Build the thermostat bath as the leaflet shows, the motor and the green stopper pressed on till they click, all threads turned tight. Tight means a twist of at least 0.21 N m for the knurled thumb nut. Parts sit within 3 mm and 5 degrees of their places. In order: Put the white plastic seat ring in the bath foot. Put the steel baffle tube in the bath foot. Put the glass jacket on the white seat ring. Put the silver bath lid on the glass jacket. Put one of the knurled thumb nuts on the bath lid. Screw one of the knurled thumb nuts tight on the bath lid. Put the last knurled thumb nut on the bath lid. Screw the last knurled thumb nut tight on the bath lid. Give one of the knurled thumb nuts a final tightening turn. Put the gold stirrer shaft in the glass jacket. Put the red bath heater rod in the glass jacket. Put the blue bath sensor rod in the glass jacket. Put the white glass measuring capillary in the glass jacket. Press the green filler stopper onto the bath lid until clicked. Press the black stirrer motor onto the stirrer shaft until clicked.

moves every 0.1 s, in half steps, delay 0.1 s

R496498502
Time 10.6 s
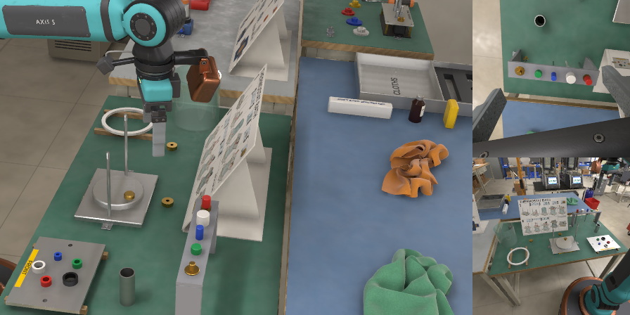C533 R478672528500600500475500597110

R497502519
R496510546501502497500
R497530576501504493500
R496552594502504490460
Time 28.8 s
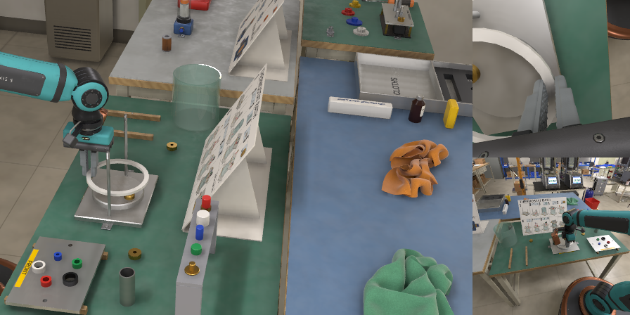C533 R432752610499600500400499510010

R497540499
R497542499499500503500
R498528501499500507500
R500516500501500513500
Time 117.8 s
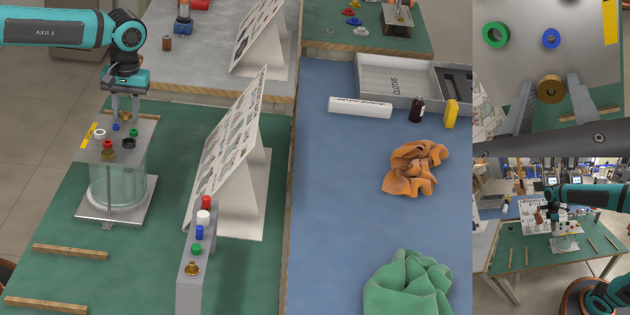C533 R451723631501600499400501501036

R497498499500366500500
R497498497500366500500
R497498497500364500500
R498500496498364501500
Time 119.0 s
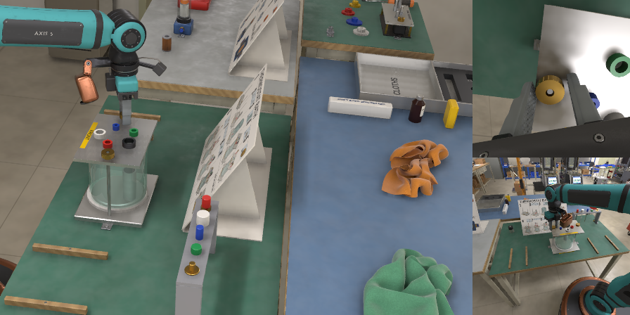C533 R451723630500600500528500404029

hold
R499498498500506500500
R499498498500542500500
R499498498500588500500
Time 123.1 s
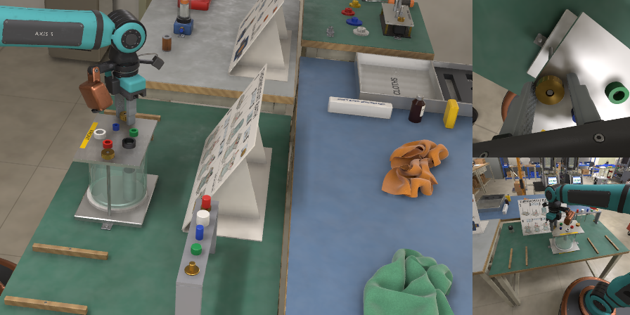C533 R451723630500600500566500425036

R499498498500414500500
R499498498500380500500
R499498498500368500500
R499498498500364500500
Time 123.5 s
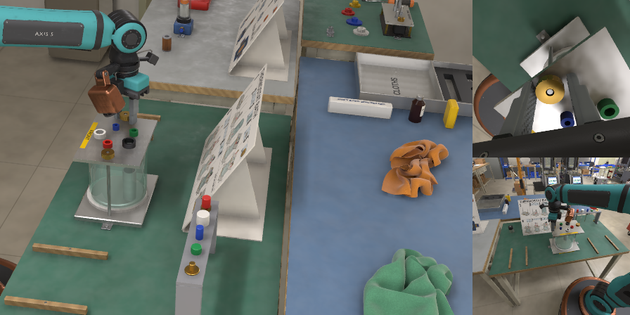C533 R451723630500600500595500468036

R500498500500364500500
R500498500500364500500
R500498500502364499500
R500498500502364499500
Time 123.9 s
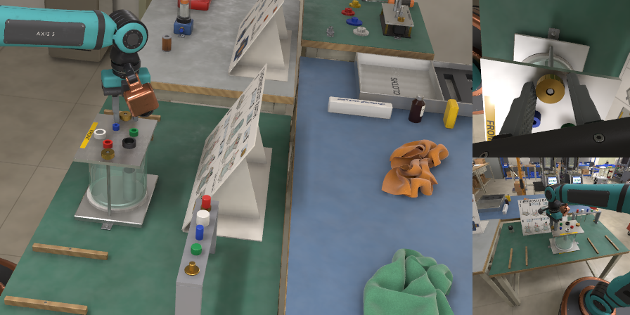C533 R452723630499600500592501539036

R498498501502364499500
R498498501500366500500
R498498501500366500500
R498498501502364499500
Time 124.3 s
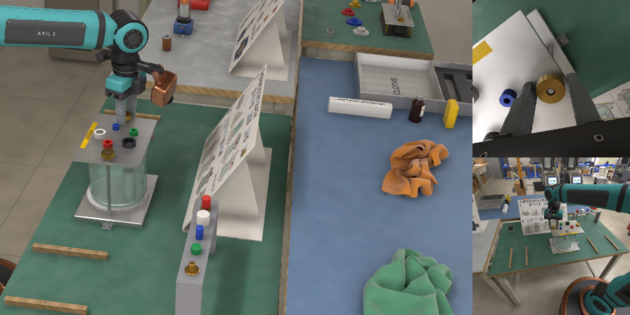C533 R452723630499600500523501597036

R498498501502364499500
R497498499502364499500
R497498499500364500500
R497498499500364500500
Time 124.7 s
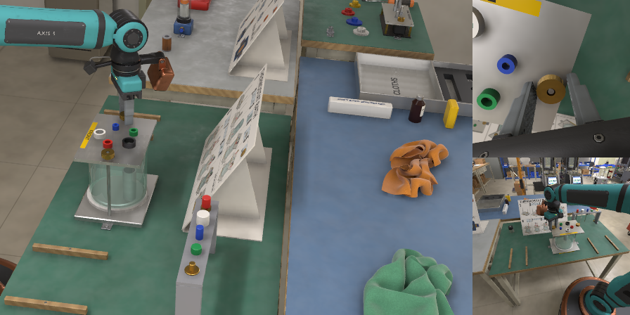C533 R452723631500600499452500588036

R497498499500366500500
R497498499500366500500
R497498499500364500500
R497498499501364502500
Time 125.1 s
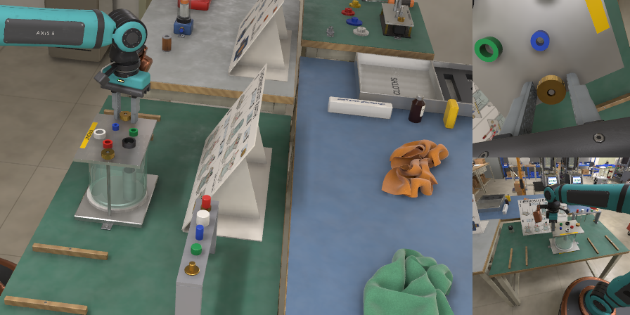C533 R451723631500600499401501513036

R497498499501364502500
R497498499500364500500
R497498499500364500500
R497498497500364500500
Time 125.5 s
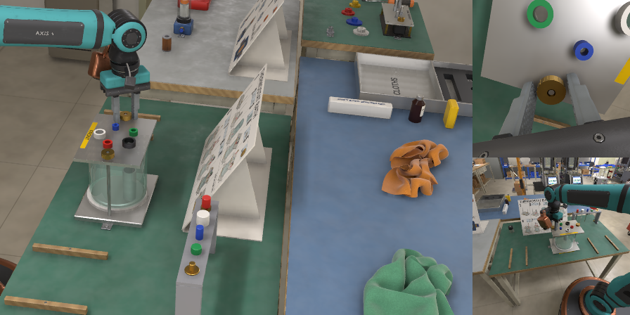C533 R451723631500600500418500443036

R498498496500366500500
R498498496500368500500
R499498498500372500500
R497498499498406501500
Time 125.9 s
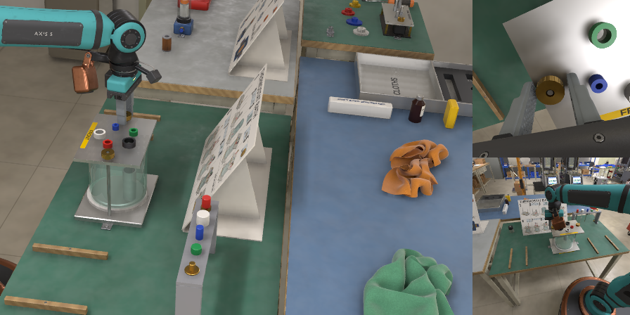C533 R451723630501600501496501400036

R497498499498448501500
hold
R500498500500498500481
hold
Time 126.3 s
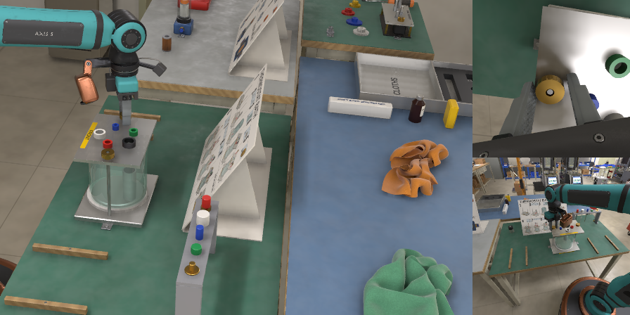C533 R451723630500600500529500404036

hold
R499498498
R499498498499504498500
R499498498499538498500
R497498499499582498500
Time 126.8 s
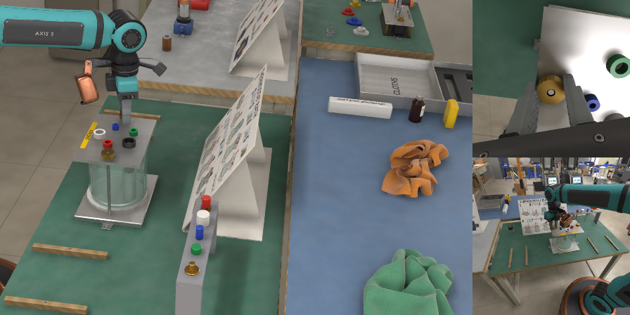C533 R451723630500600500528500404027

R497498499500618500500
R497498499500632500500
R499498498500634500500
R500498500500634500500
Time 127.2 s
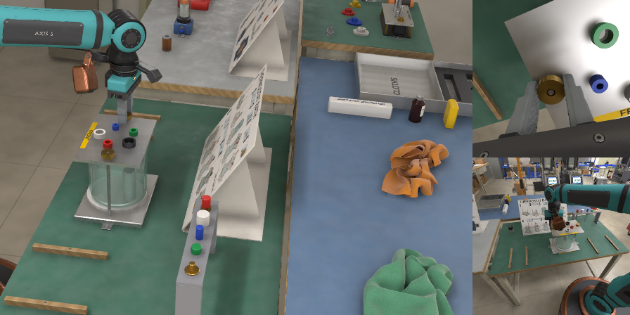C533 R451723631500600500468500405027

R500498500500636500500
R500498500500636500500
R500498500500636500500
R500498500500636500500
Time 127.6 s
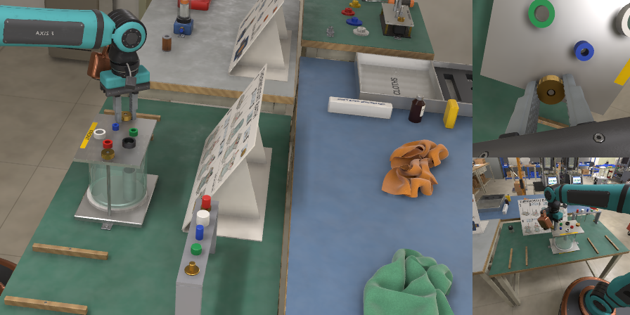C533 R451723631500600500408500460027

R500498500500636500500
R502498499500636500500
R501498497500636500500
R501498497500636500500
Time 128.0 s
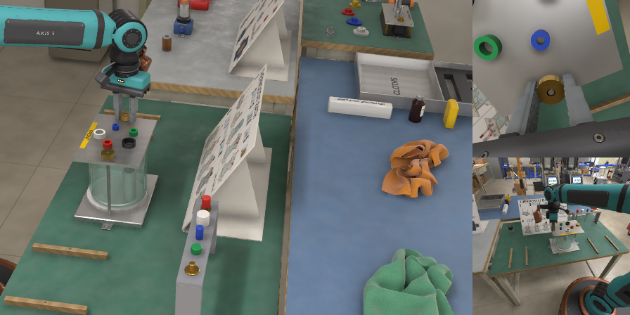C533 R451723631500600500409500541027

R501498497500636500500
R501498497500634500500
R501498497500634500500
R501498497500636500500
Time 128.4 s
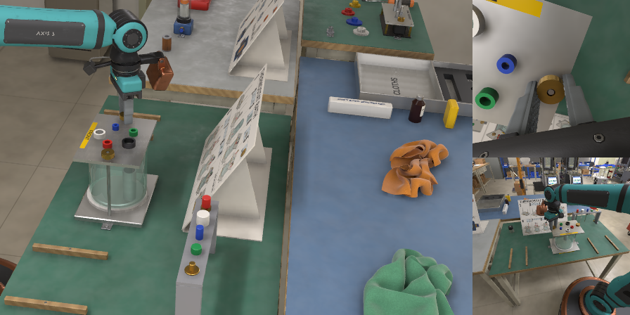C533 R451723631500600500469500595027

R501498497500636500500
R498500496500636500500
R498500496500636500500
R498500496500636500500
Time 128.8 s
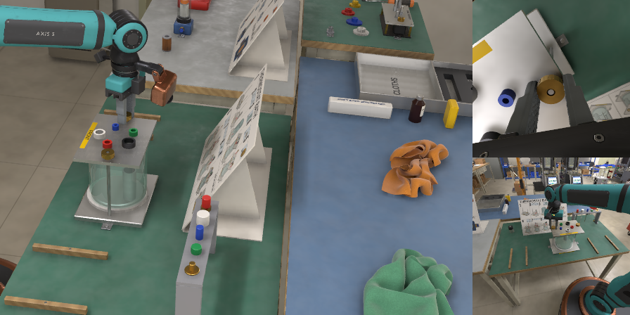C533 R451723630500600501558500581027

R498500496500636500500
R498500496500636500500
R498500496500636500500
R499500498500636500500
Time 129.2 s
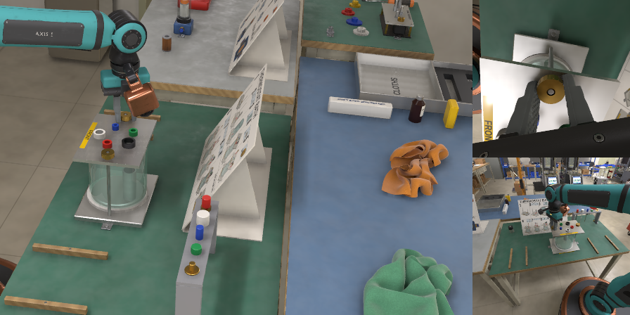C533 R451723630500600501599500512027

R499500498500636500500
R497500499500632500500
R499500498500598500500
R499500498500554500500
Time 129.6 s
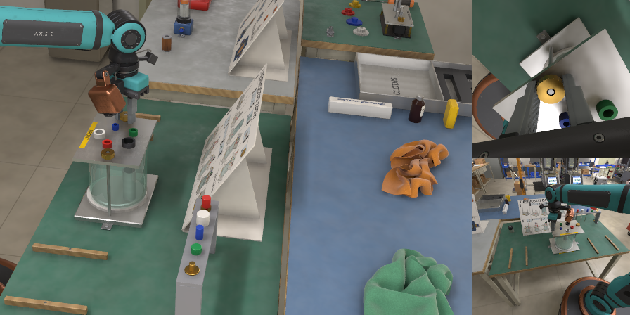C533 R451723630500600500582500443027

hold
hold
hold
R499500498500500500510
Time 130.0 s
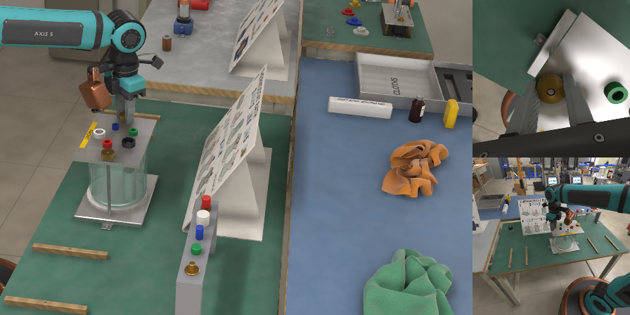C533 R451723630500600500566500425027

R499500498500498500509
hold
hold
R497500499500496500500
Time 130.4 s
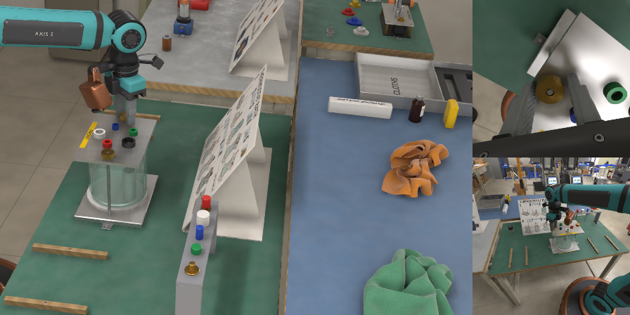C533 R451723630500600500566500425036

R499500498500462500500
R499500498500418500500
R499500498500382500500
R500500500502368499500
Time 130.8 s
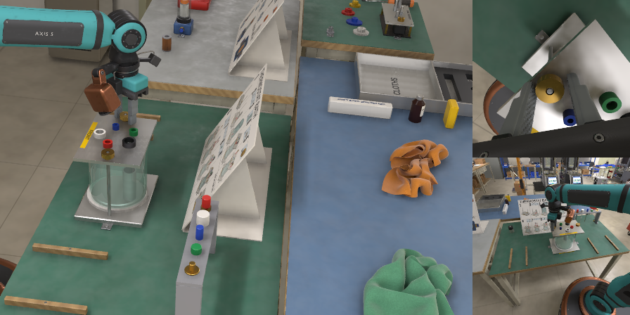C533 R451723630500600500590500457036

R500500500502364499500
R500500500502364499500
R501500502500364500500
R499500503500364500500
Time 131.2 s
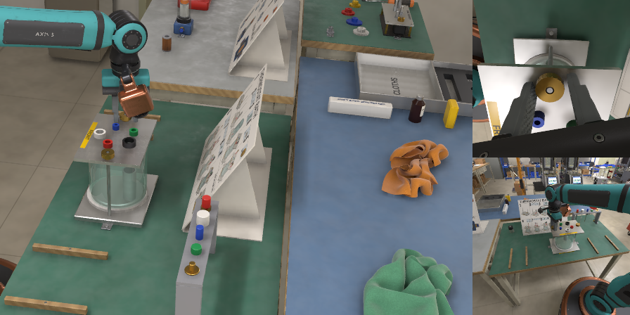C533 R452723630500600501596500528036

R499500503500364500500
R496500502502364499500
R496500502502364499500
R496500502500364500500
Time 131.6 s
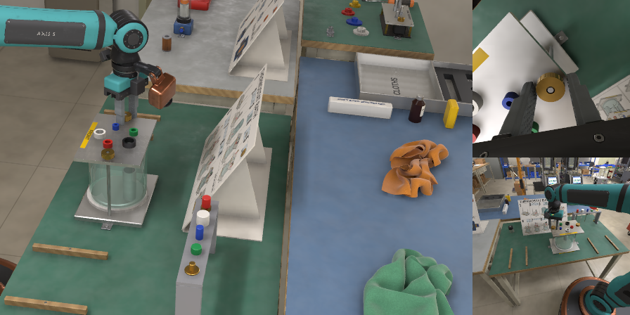C533 R452723630500600500544500590036

R496500502500364500500
R498500501500364500500
R498500501501364502500
R497500499501364502500
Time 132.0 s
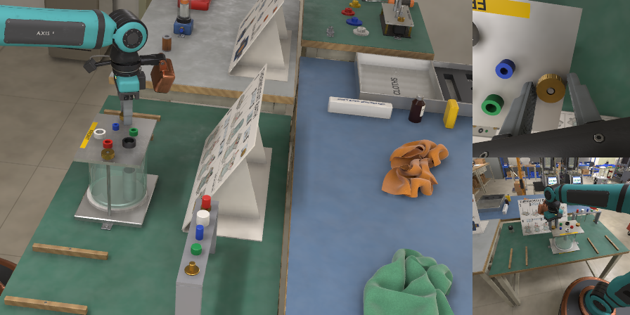C533 R452723631500600500463500593036

R496500500500364500500
R495500498500364500500
R496500500500364500500
R497500499500364500500
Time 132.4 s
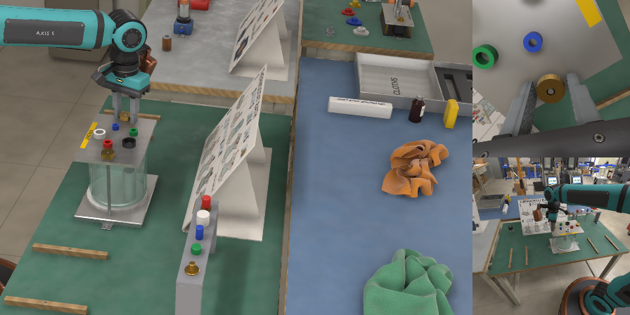C533 R451723631500600500403500525036

R497500497500364500500
R498500496498364501500
R498500496498364501500
R498500496500364500500
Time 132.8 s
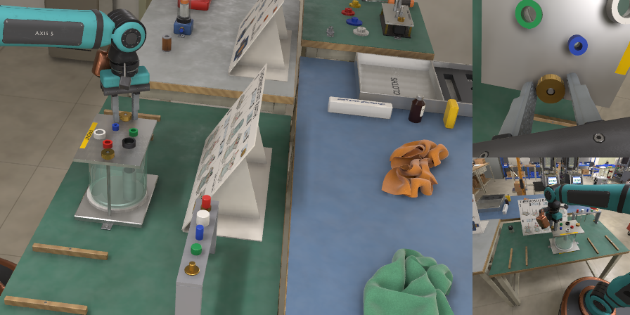C533 R451723631500600500411500454036

R498500496500364500500
R498500496500364500500
R498500496499364498500
R499500498500368500500
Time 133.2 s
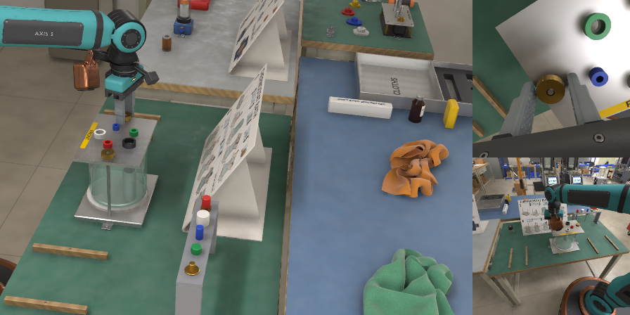C533 R451723630500600500485500401036

R499500498500402500481
R500500500500446500500
hold
hold
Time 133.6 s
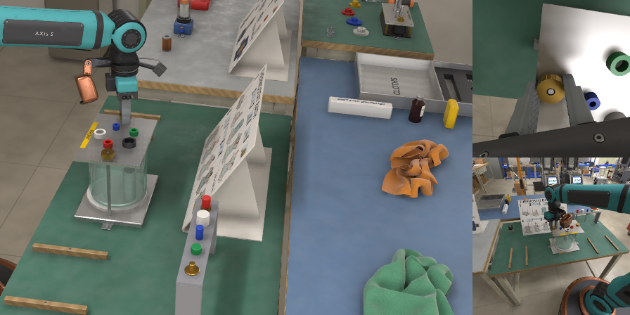C533 R451723630500600500528500404027

R499500498499518498500
R499500498499558498500
R500500500499598498500
R500500500499622498500
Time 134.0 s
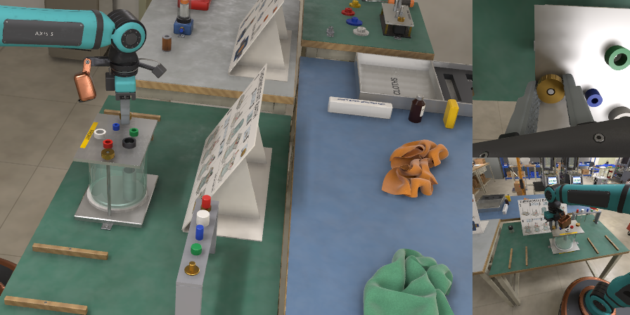C533 R451723631500600500510500400027

R500500500499628498500
R500500500500630500500
R500500500500632500500
R502500499499632498500
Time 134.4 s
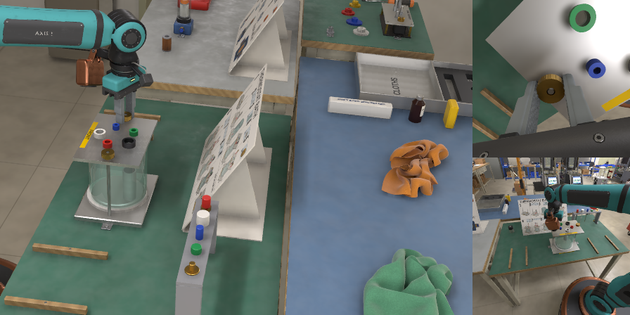C533 R451723631500600500431500428027

R501500497499632498500
R501500497500630500500
R501500497500630500500
R501500497500630500500
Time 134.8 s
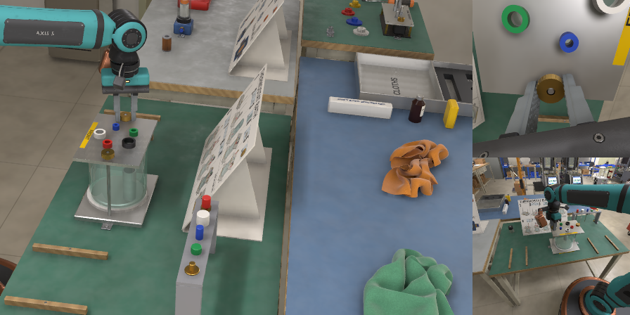C533 R451723631500600500400500498027

R501500497500632500500
R501500497498632501500
R501500497498632501500
R500500496500632500500
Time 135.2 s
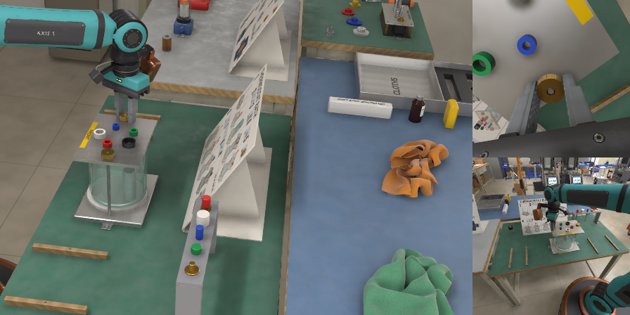C533 R451723631500600500422500562027

R500500496500632500500
R498500496499632498500
R498500496500634500500
R498500496500634500500
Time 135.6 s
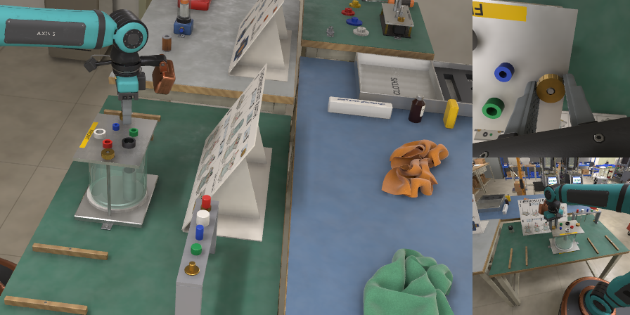C533 R452723631499600500488500599029

R498500496500618500500
R497500497498576501500
hold
R497500499
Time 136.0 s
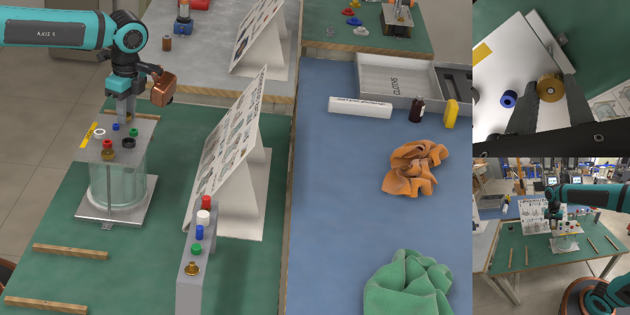C533 R452723630499600500547500588028

R497500499500504500500
hold
R499500498500510500500
R499500498500528500500
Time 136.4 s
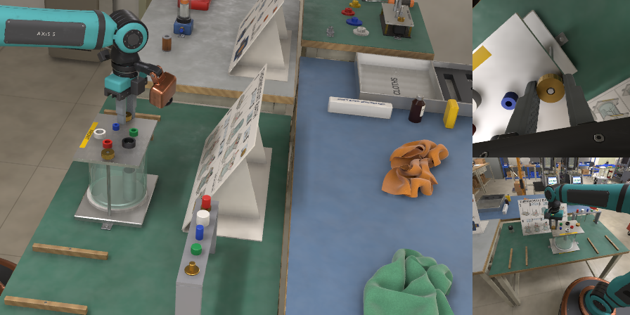C533 R452723630499600500550500587028

R497500499500540500500
R497500499500532500500
hold
hold
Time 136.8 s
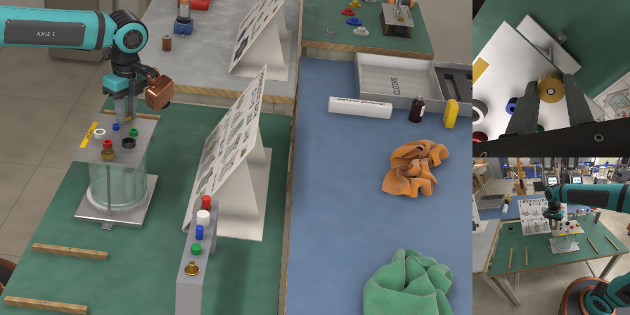C533 R452723630499600500563500577027

hold
R499500498500504500511
hold
hold
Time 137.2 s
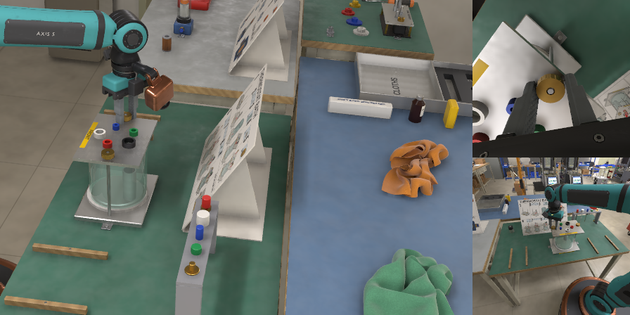C533 R452723630499600500565500576038

hold
hold
R497486499
R499470498500498500500
R496460482500484500500
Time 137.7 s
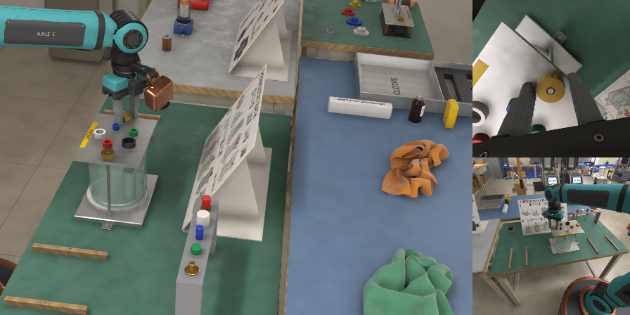C533 R452723630499600500565500576038

R495460460500464500500
R494470442500442500500
R494478433500426500500
R494484433500418500500
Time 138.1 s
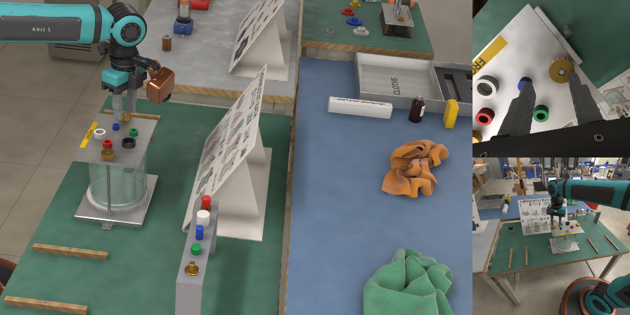C533 R451717623499600500545500589038

R493488435499416498504
R494492437499416498500
R493494440500416500500
R493494440500416500500
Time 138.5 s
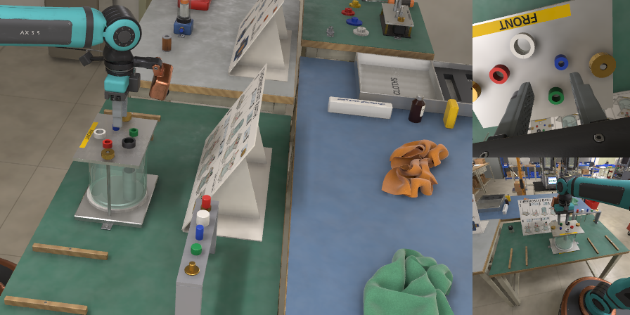C533 R450715613500600500501500600042

R493496440500416500500
R494498437500416500500
R494500437500416500500
R493504435499416498500
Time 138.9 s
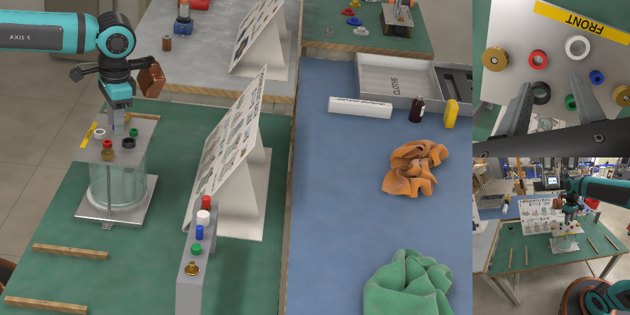C533 R449715603499600500452500587042

R492508433499420498500
R494512437500432500500
R493514446498448501500
R495520465498468501500
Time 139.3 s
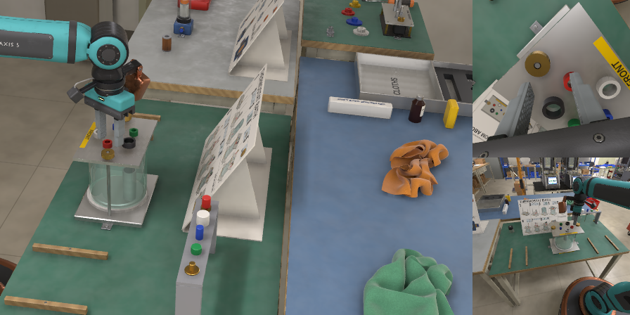C533 R448716591500600500416500555042

R496526482
R498528495
R497528499500498500475
R498518501
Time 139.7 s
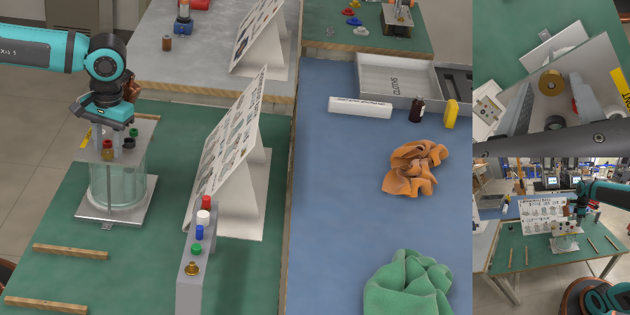C533 R447721587500600500409500542042

hold
hold
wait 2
R500504500500544500500
R500504500500590500500
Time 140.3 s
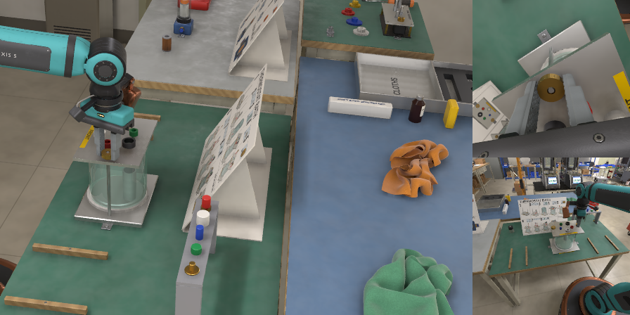C533 R447722587500600500409500541028

R500504500500622500500
R500504500500630500500
R499504498500630500500
R501504497500632500500
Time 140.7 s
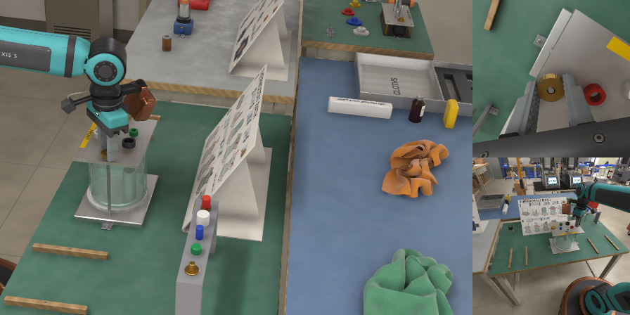C533 R447722587499600500449500586028

R501504497500632500500
R501504497500634500500
R501504497498634501500
R501504497498634501500
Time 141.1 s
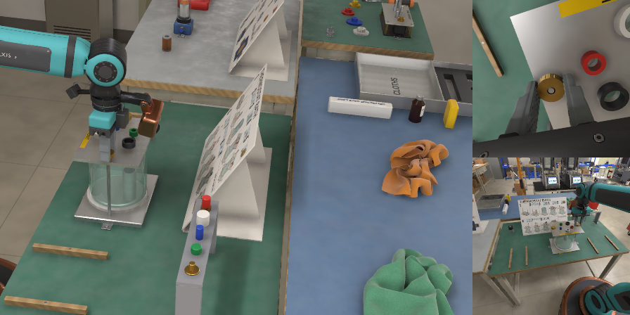C533 R447722587499600501526500597028

R498504496498632501500
R498504496499632498500
R497502497497632499500
R497502499498634501500
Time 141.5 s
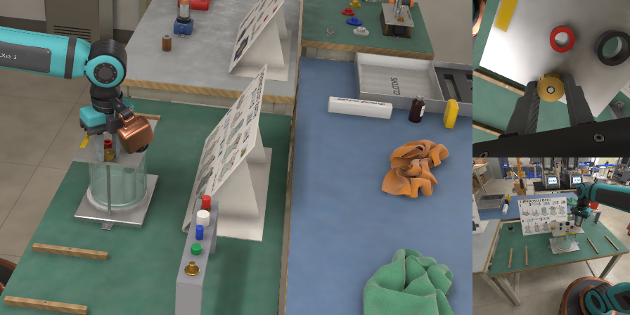C533 R447723586500600501587500549028

R497502499500634500500
R497500499500636500500
R498500501500634500500
R498500501500626500500
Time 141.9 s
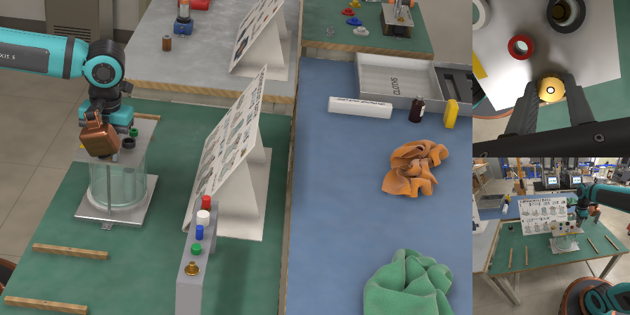C533 R447723586500600501596500472028

R498500501500588500500
R499498498500548500500
R499498498
hold
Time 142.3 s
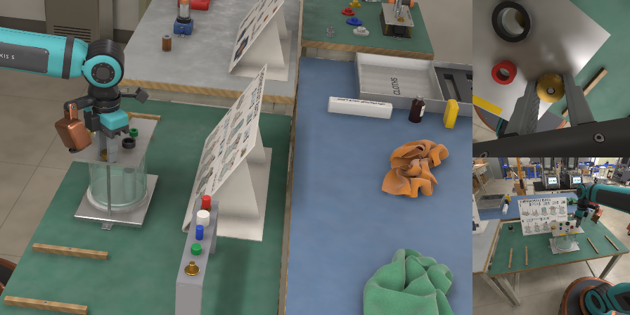C533 R447723586500600500564500424027

hold
R499498498500522500500
R499498498500540500500
R500498500500538500500
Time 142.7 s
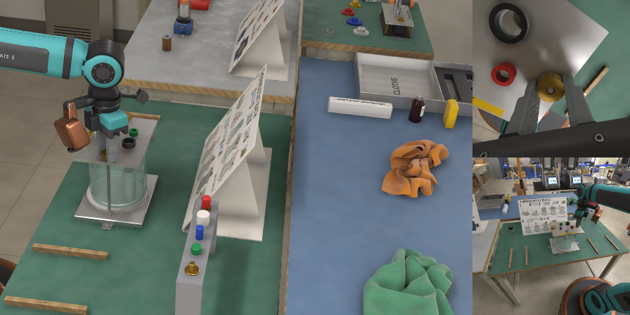C533 R447723586500600500562500422027

hold
hold
R499498498
hold
